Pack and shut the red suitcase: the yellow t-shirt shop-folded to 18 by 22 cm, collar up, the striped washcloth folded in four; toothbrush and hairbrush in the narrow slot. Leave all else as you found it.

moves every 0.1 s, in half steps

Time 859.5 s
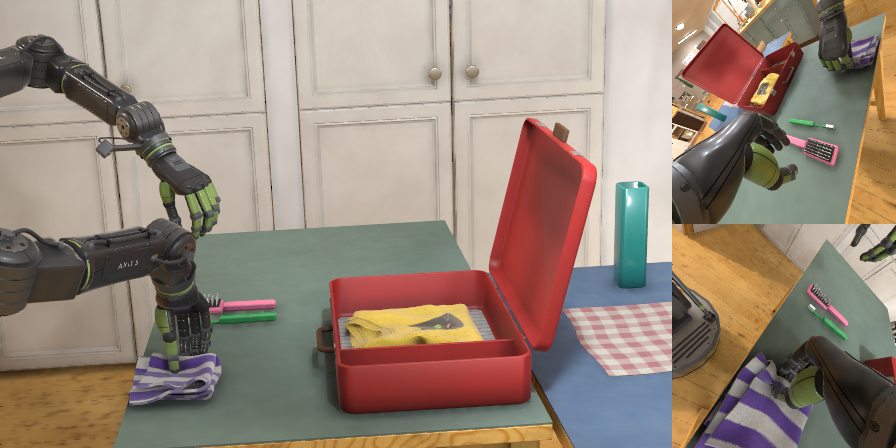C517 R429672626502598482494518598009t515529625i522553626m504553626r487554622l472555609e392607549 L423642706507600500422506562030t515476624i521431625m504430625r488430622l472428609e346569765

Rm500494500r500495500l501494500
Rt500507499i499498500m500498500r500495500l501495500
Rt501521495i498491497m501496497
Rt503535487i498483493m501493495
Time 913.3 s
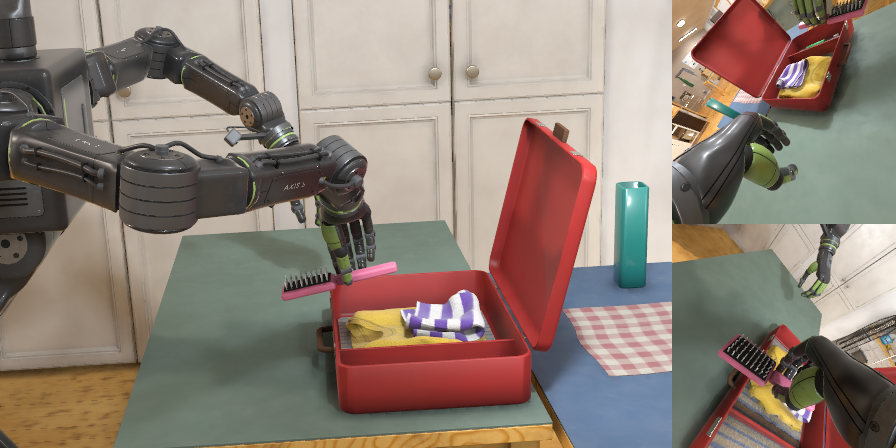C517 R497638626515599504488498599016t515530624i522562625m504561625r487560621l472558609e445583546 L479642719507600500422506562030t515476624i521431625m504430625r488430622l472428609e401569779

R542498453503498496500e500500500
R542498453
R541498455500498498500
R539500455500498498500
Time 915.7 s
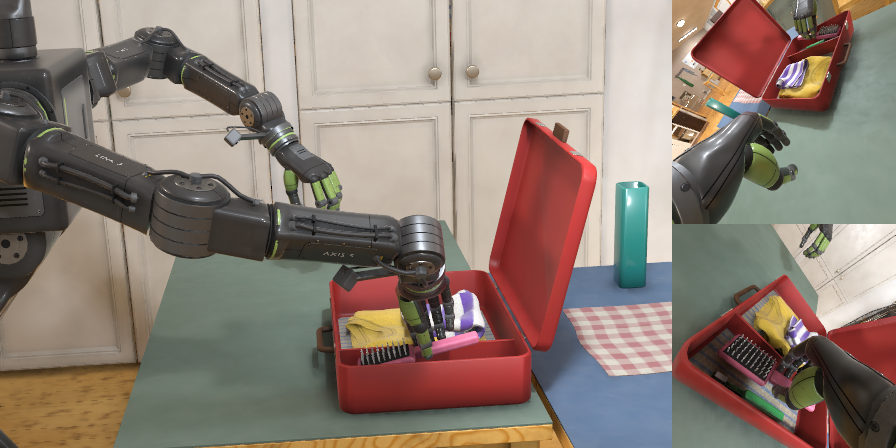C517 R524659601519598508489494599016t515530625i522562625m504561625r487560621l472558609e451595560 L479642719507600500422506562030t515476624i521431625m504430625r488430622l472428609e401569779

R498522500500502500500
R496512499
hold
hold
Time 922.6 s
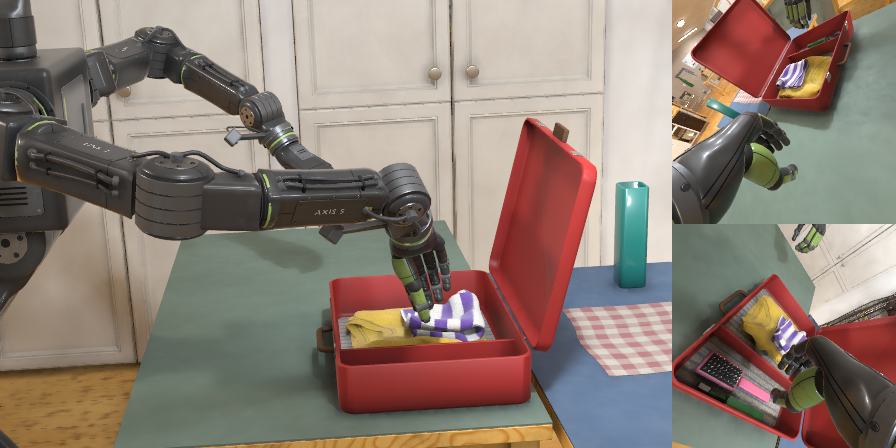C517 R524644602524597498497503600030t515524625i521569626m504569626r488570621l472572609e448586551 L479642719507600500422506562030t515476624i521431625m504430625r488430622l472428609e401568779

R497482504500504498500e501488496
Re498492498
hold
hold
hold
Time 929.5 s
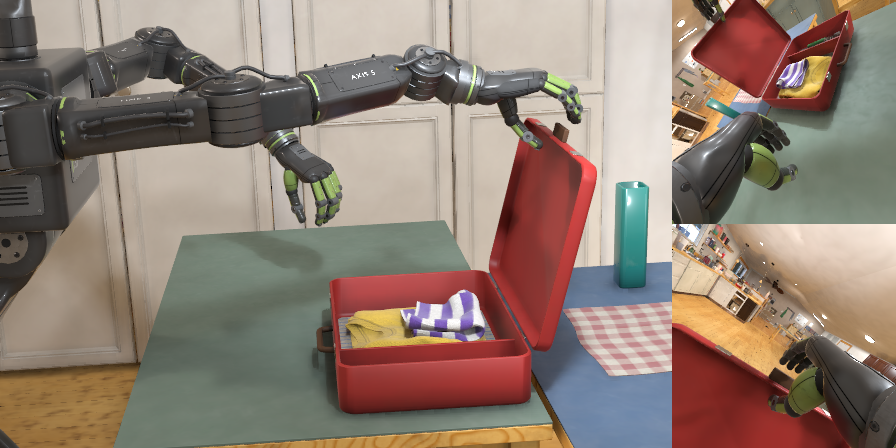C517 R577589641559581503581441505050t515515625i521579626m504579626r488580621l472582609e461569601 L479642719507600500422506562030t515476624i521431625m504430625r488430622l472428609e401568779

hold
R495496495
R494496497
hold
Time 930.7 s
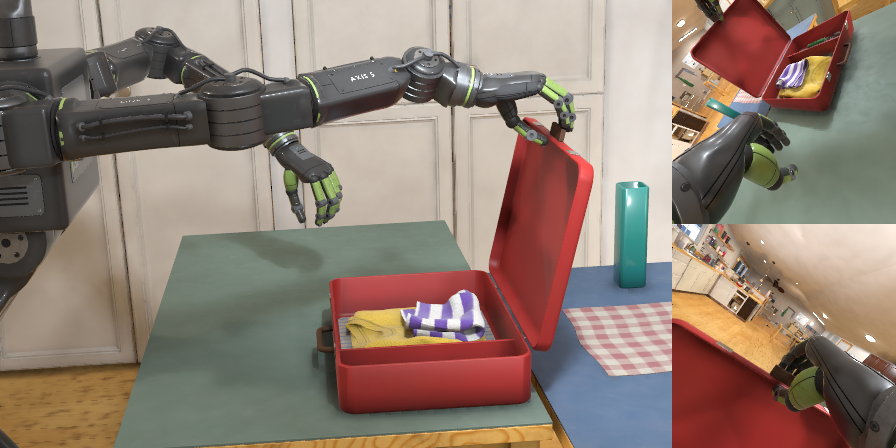C517 R576590641558582503581442505023t515530624i521567625m504568625r488569622l472568610e462570599 L479642719507600500422506562030t515476624i521431625m504430625r488430622l472428609e401568779

R494502497502500502500i500495499m500497499r500497499l500497500
R494500497
Ri500493498
hold
Rl501498500
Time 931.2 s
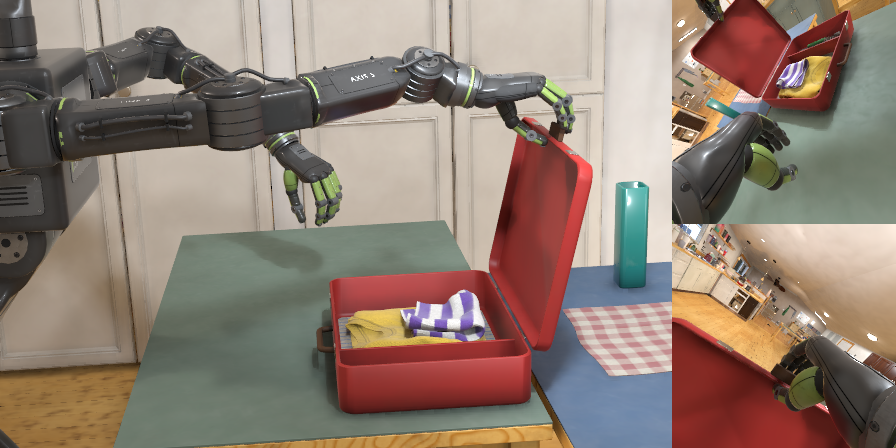C517 R576590641557582503582443505020t515531624i521567625m504567625r487569622l472565610e462570599 L479642719507600500422506562030t515476624i521431625m504430625r488430622l472428609e401568779

R494500499i500495499m500498500
R488498498t500508498
R482496497500500502500
R480494496e500490480
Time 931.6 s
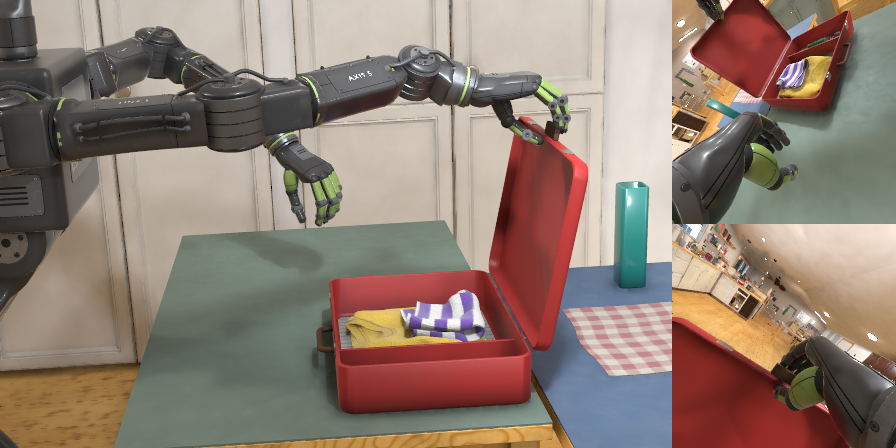C517 R574590640556583503583444505020t515531624i521566625m504566625r487568622l472565610e462570596 L479642719507600500422506562030t515476624i521431625m504430625r488430622l472428609e401568779

R478494498500500502500t500506498
R478494498502500502500t500504499i500496500
R478494496501500504500t500502500i500498500m500499500
R476492497
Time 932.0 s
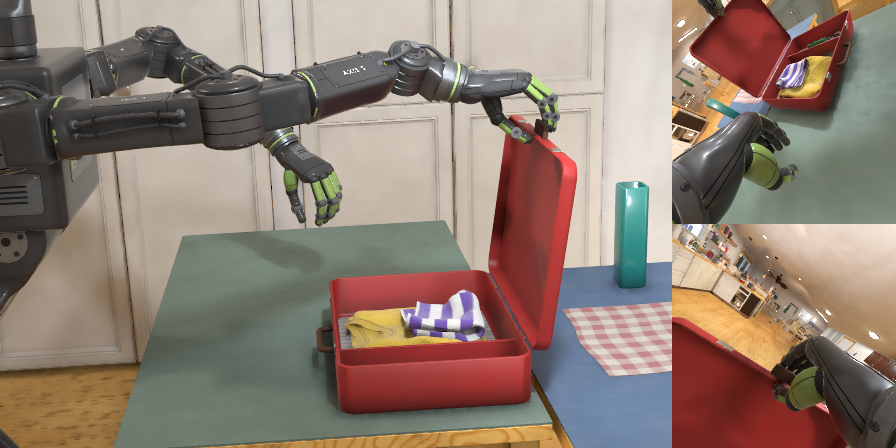C517 R570589640555584503584445505020t515531624i521566625m504566625r488568621l472565610e462568591 L479642719507600500422506562030t515476624i521431625m504430625r488430622l472428609e401568779

R474494497500500502500t500501500i500499500m500501500r500499500
R472494497501500504500t500503499m500499500
R472494497501500504500t500502500
R472494497t500501500m500499500
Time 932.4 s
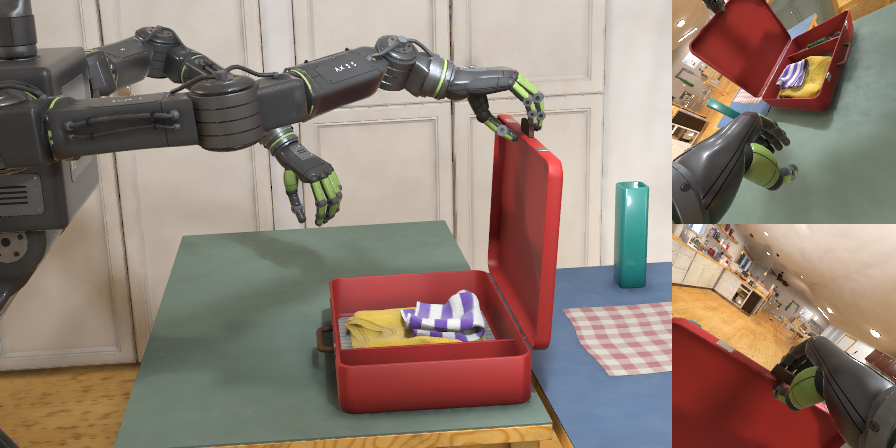C517 R565588640553585503585447505019t515531624i521566625m504566625r487568622l472564610e461567585 L479642719507600500422506562030t515476624i521431625m504430625r488430622l472428609e401568779

R474496497500500502500l500499500
R476496496499500504500t500499500
R476496496
R476498496t500498500l501504500
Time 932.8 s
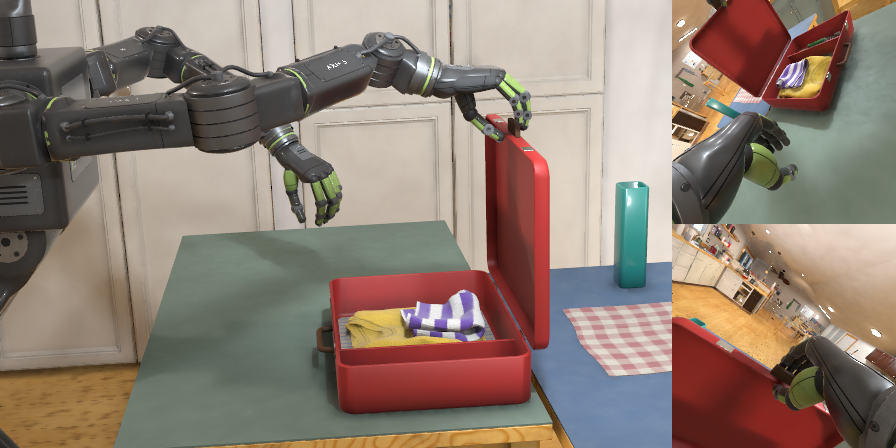C517 R559588640551586502586449505020t515530624i521565625m504566625r487567622l472563610e461567581 L479642719507600500422506562030t515476624i521431625m504430625r488430622l472428609e401568779

R476498497t500497500i500501500r500499500l500505500
R476498496502500502500l500505499
R476496496l501503499
R476496496l501501500e496490487
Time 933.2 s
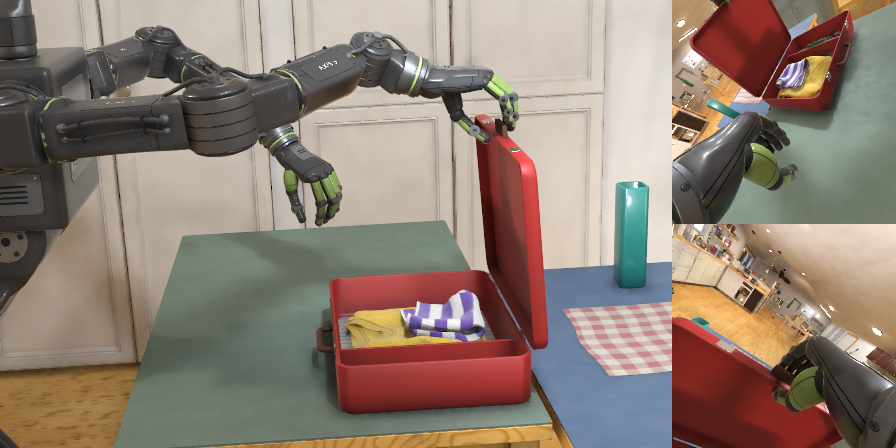C517 R555588639551586503586449505023t515528624i521566625m504565625r487567622l472569609e460567577 L479642719507600500422506562030t515476624i521431625m504430625r488430622l472428609e401568779

R478496496e496490489
R476498497
R474498497
R474500495
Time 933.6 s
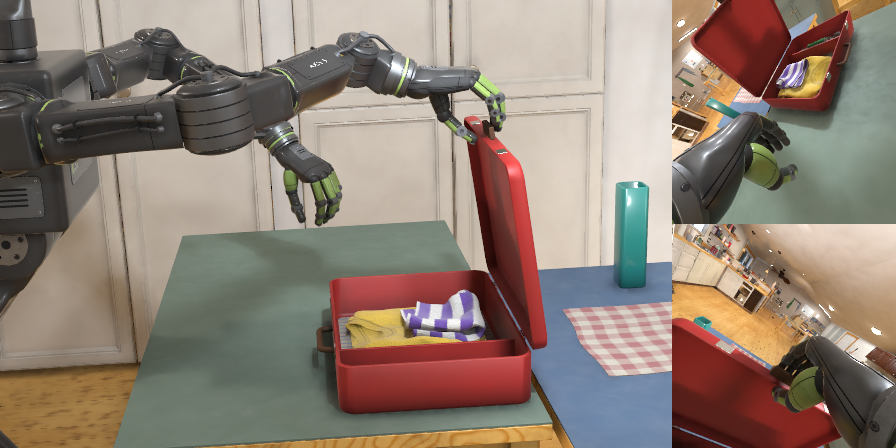C517 R550587639551586503586449505023t515528624i521566625m504565625r487567622l473569609e459566574 L479642719507600500422506562030t515476624i521431625m504430625r488430622l472428609e401569779

R474502495
R474502495500500502500
R474500497
R474500497
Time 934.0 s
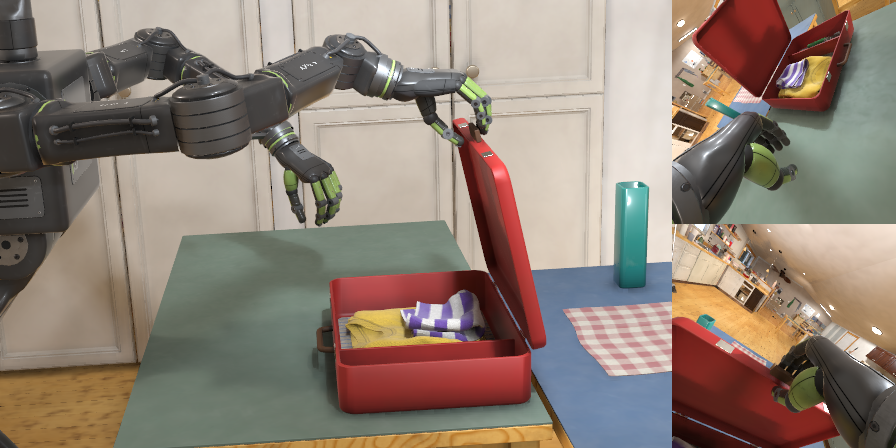C517 R545588639550587503586450505023t515528624i521566625m504565625r487567622l473569609e458566571 L479642719507600500422506562030t515476624i521431625m504430625r488430622l472428609e401569779

R476500496
R484500497
hold
hold
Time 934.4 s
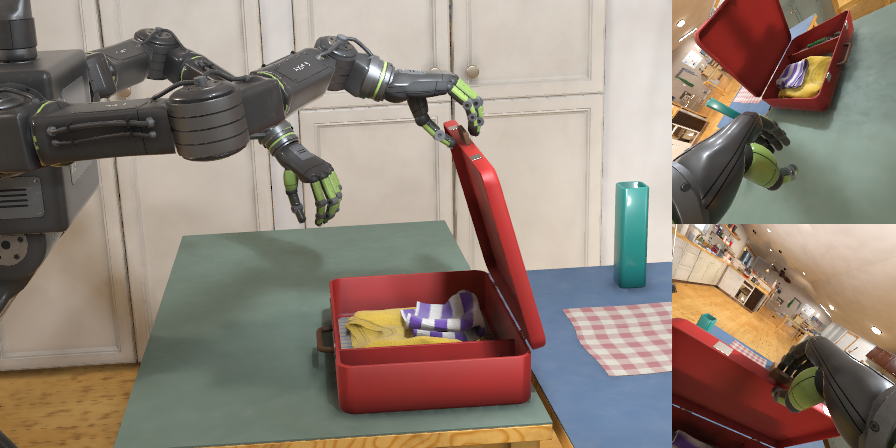C517 R542589639550587503586450505023t515528624i521566625m504565625r487567622l473569609e457567569 L479642719507600500422506562030t515476624i521431625m504430625r488430622l472428609e401569779

hold
hold
hold
R500496498
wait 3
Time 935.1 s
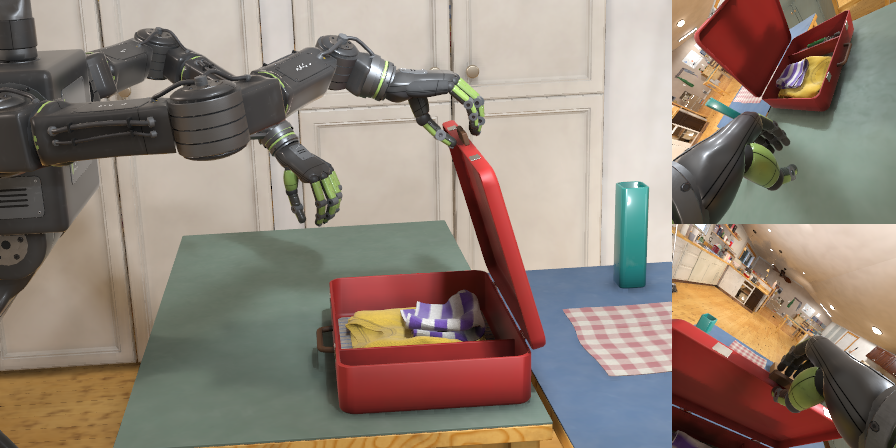C517 R543588639550587503587450505023t515527624i521566625m504565625r487567622l473569609e458566569 L479642719507600500422506562030t515476624i521431625m504430625r488430622l472428609e401569779

R486502497
R474506497500500498500
R468506496
R469506494500500498500
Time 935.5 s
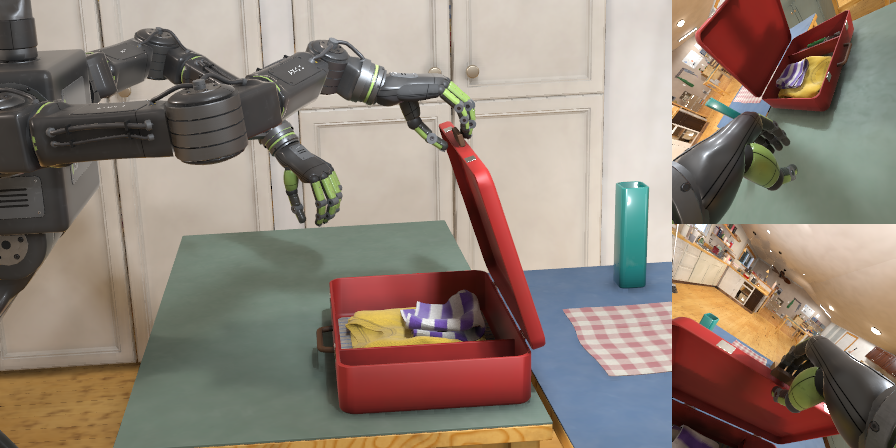C517 R539590639550586503586449505023t515527624i521566625m504565625r487567622l473569609e457567567 L479642719507600500422506562030t515476624i521431625m504430625r488430622l472428609e401569779

R470506496
R470506496e496498489
R472506495500500498500
R472508495501500496500
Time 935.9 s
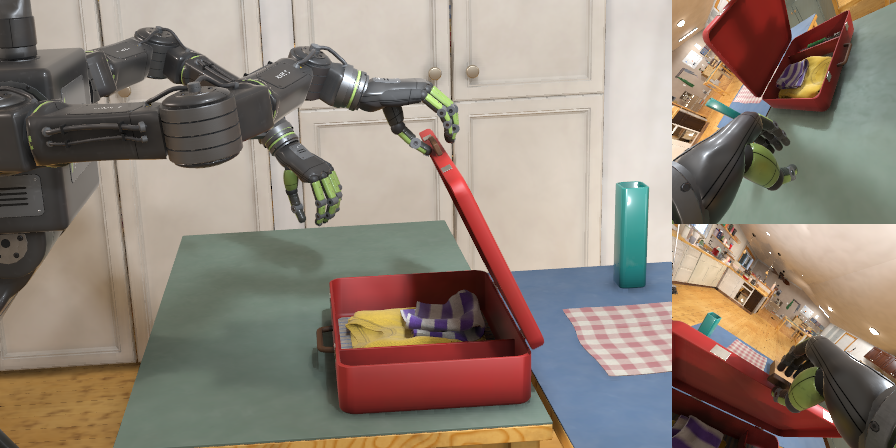C517 R533591638552585503585448505023t515527624i521566625m504565625r487567622l473569609e456568564 L479642719507600500422506562030t515476624i521431625m504430625r488430622l472428609e401568779

R470512496
R472512497500500498500
R474510497501500496500
R472510497
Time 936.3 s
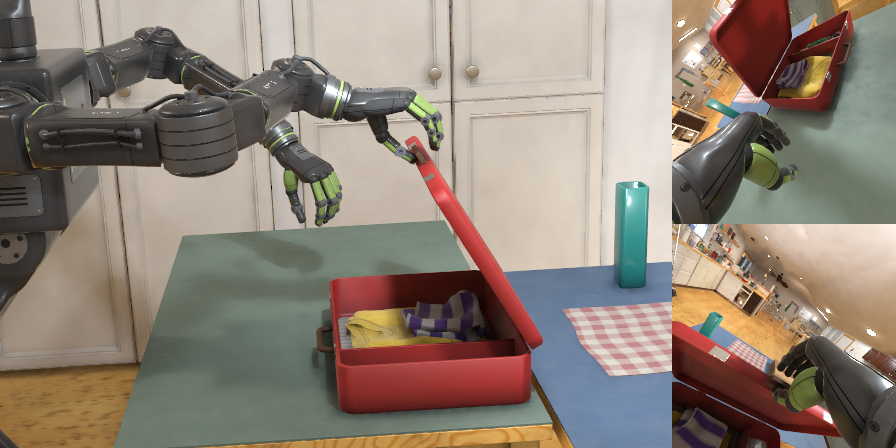C517 R527594638554584503584446505023t515527624i521566625m504565625r488567622l473569609e455570561 L479642719507600500422506562030t515476624i521431625m504430625r488430622l472428609e401568779

R472510497498500498500
R474512495499500496500
R474512495
R474514497500500498500e497504493
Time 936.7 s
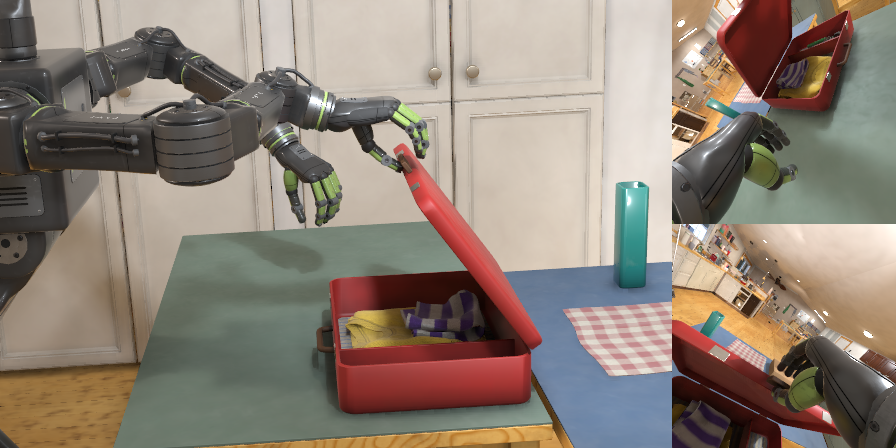C517 R521597638556583503583444505023t515527624i521566625m504565625r487567622l473569609e454572559 L479642719507600500422506562030t515476624i521431625m504430625r488430622l472428609e401568779

R474514497500500498500t500501500e497504493
R474514497501500496500e499506494
R474516495e497512495
R476516496500500498500e497516495
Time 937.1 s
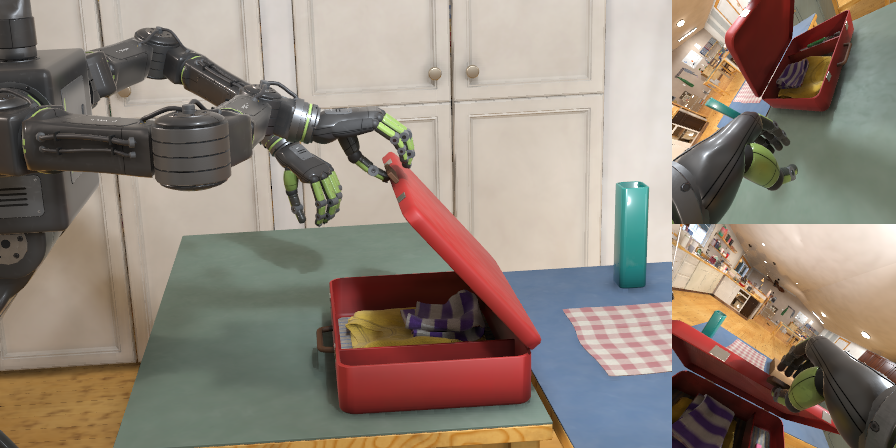C517 R516601637558582503581442505023t515527624i521566625m504565625r487567622l473569609e453574558 L479642719507600500422506562030t515476624i521431625m504430625r488430622l472428609e401569779

R476516496501500496500e497512495
R476518497
R476518497500500498500
R476518497498500498500
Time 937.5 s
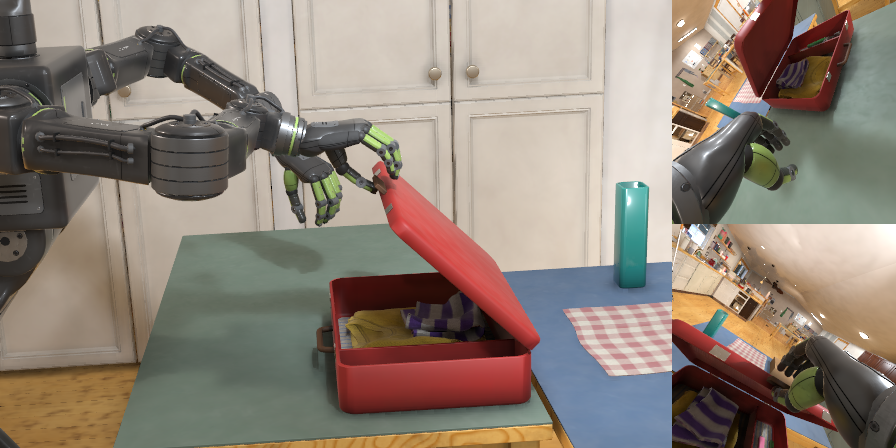C517 R511605637559580504580440505023t515527624i521566625m504565625r487567622l473569609e453577557 L479642719507600500422506562030t515476624i521431625m504430625r488430622l472428609e402568778

R476518496499500496500
R478518496501500496500
R478520496501500496500t501502500
R478522496501500496500
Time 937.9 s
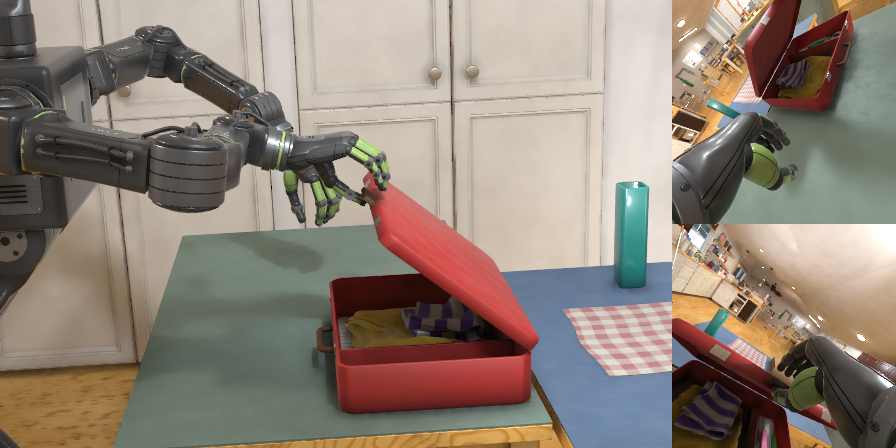C517 R507609637562579504578438505023t515528624i521566625m504565625r487567622l473569609e452580556 L479642719507600500422506562030t515476624i521431625m504430625r488430622l472428609e402568779

R478520496501500494500
R478520498501500494500
R480520498t500501500e500512500
R482522499501500496500e501510504
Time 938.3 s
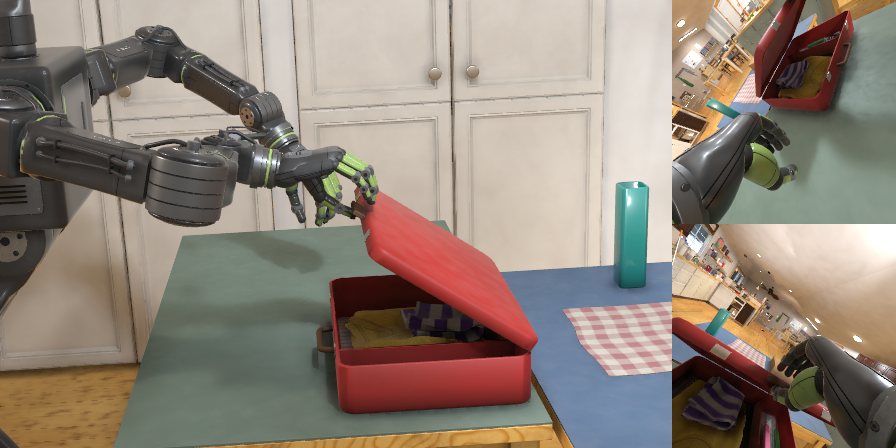C517 R503614636564576504576436505022t516528625i521566625m504565625r487567622l473569609e451584556 L479642719507600500422506562030t515476624i521431625m504430625r488430622l472428609e402568779

R482520497499500494500
R482522497499500496500
R482524497501500496500
R482524497501500496500t499501500
